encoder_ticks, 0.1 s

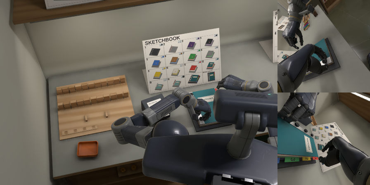R joints 2 49 -19 42 78 -61 -98, 659 27 97, 38 41 -83, 4 89 45, 9, tips 15 30 124, 15 64 126, 6 44 74, -10 40 66, -21 39 60. L joints 53 55 -91 94 68 -57 -22, 477 109 61, 0 1 -100, -51 86 1, 20, tips 14 -29 124, 24 -63 125, 6 -65 125, -10 -43 56, -22 -41 51. Torso joints 602. Base. Camera -494 141 1422, 61 18 -77, 23 -97 -4
2068,2602,1833,2524,2940,1358,929,9,15,30,124,15,64,126,6,44,74,-10,40,66,-21,39,60,2651,2679,1013,3114,2827,1401,1792,20,14,-29,124,24,-63,125,6,-65,125,-10,-43,56,-22,-41,51,602,0,0,2048

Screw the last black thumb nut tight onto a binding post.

2067,2602,1833,2523,2940,1359,927,9,15,30,124,16,64,126,6,44,74,-10,40,66,-21,39,60,2671,2608,998,3205,2532,1369,2169,20,14,-29,124,24,-63,124,6,-65,125,-11,-43,56,-21,-41,51,602,0,0,2048
